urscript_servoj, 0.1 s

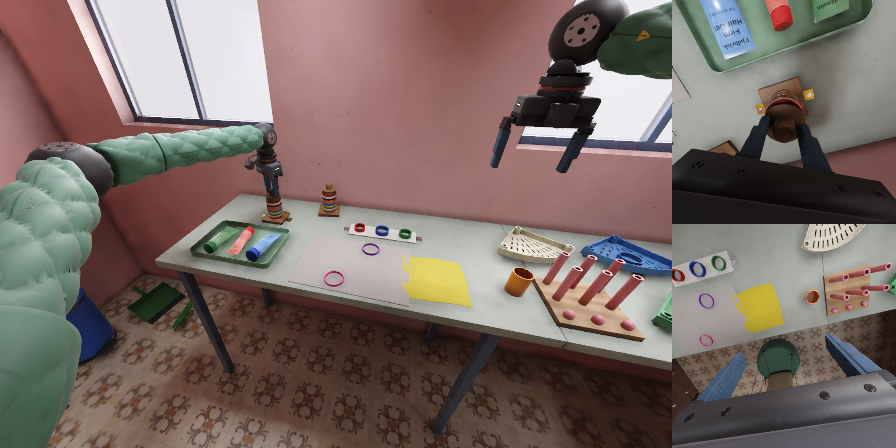R joints 121 49 -99 106 -67 98 -123, 711 -235 374, 0 0 -100, 0 -100 0, 110. L joints 100 49 -104 71 98 -86 -9, 936 482 124, 0 0 -100, 51 86 0, 40. Torso joints 563. Base. Camera 150 23 542, 81 21 -55, 25 -97 0
servoj([2.1092, 0.8607, -1.7306, 1.8508, -1.1732, 1.7131, -2.1505]) # right
rq_move(0) # right
servoj([1.7485, 0.8562, -1.8178, 1.2455, 1.7151, -1.4957, -0.1619]) # left
rq_move(161) # left
set_torso([0.563])
set_base([0.000, 0.000, 0.0000])

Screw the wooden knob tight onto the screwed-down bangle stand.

servoj([1.7545, 0.8583, -1.8249, 1.2500, 1.7146, -1.4876, 0.1974]) # left
rq_move(212) # left
set_base([0.000, 0.000, -0.0001])
